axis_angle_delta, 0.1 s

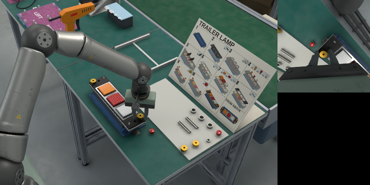R 571 78 78, 0 0 -100, -73 68 0, 33. Base. Camera 36 -634 1089, 42 57 -70, 81 -59 1

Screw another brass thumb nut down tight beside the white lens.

position: 0.0 0.0 0.0; rotation: 0.13 0.15 -0.98 0.6; gripper: 3.8
base: 0.0 0.0 0.0
